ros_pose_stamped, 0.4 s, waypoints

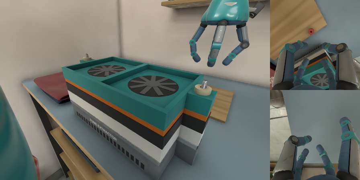R 398 -115 229, 0 0 -100, 80 -61 0, 20, tips 0 -20 123, 75 0 122, 0 14 124, -32 0 123. L 492 165 173, -1 0 -100, 30 -95 -1, 48, tips 0 30 123, 31 0 123, 0 -30 123, -31 0 123. Base. Head 47 27. Camera 140 67 244, 61 65 -45, 73 -68 0
right_pose: {position: {x: 0.3978, y: -0.1151, z: 0.2287}, orientation: {x: -0.896, y: -0.444, z: -0.002, w: 0.000}}
right_gripper: {position: 0.0201}
right_thumb: {thumb_x: 0.0000, thumb_y: -0.0196, thumb_z: 0.1232}
right_index: {index_x: 0.0754, index_y: 0.0000, index_z: 0.1220}
right_middle: {middle_x: 0.0000, middle_y: 0.0139, middle_z: 0.1236}
right_ring: {ring_x: -0.0317, ring_y: 0.0000, ring_z: 0.1231}
left_pose: {position: {x: 0.4918, y: 0.1645, z: 0.1725}, orientation: {x: -0.988, y: -0.154, z: 0.006, w: 0.003}}
left_gripper: {position: 0.0475}
left_thumb: {thumb_x: 0.0000, thumb_y: 0.0304, thumb_z: 0.1230}
left_index: {index_x: 0.0307, index_y: 0.0000, index_z: 0.1229}
left_middle: {middle_x: 0.0000, middle_y: -0.0305, middle_z: 0.1232}
left_ring: {ring_x: -0.0305, ring_y: 0.0000, ring_z: 0.1230}
base: {forward: 0.0000, left: 0.0000, turn_left: 0.000}
head: {pan: 0.820, tilt: 0.470}

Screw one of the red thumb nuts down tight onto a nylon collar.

right_gripper: {position: 0.0206}
right_thumb: {thumb_x: 0.0000, thumb_y: -0.0197, thumb_z: 0.1231}
right_index: {index_x: 0.0750, index_y: 0.0000, index_z: 0.1222}
right_middle: {middle_x: 0.0000, middle_y: 0.0140, middle_z: 0.1233}
right_ring: {ring_x: -0.0316, ring_y: 0.0000, ring_z: 0.1231}
left_pose: {position: {x: 0.5106, y: 0.1702, z: 0.1289}, orientation: {x: -0.957, y: -0.290, z: 0.003, w: 0.003}}
left_gripper: {position: 0.0477}
left_thumb: {thumb_x: 0.0000, thumb_y: 0.0305, thumb_z: 0.1230}
left_index: {index_x: 0.0308, index_y: 0.0000, index_z: 0.1229}
left_middle: {middle_x: 0.0000, middle_y: -0.0305, middle_z: 0.1231}
left_ring: {ring_x: -0.0304, ring_y: 0.0000, ring_z: 0.1230}
base: {forward: 0.0001, left: 0.0000, turn_left: 0.001}
head: {pan: 0.817, tilt: 0.471}
